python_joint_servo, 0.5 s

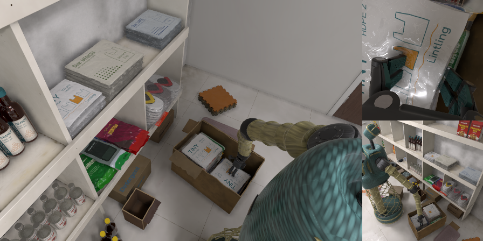R joints 39 32 3 41 -100 25 -92, 309 -668 215, 0 6 -100, -18 -98 -6, 87. Torso joints 709. Camera 273 350 1782, 31 -57 -76, -83 -55 8
arm.servo_j([0.677, 0.553, 0.058, 0.713, -1.751, 0.443, -1.614])
arm.gripper.move(0.087)
torso.move(0.709)

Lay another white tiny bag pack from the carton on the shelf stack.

arm.servo_j([0.716, 0.558, 0.089, 0.786, -1.714, 0.408, -1.695])
arm.gripper.move(0.063)
torso.move(0.708)
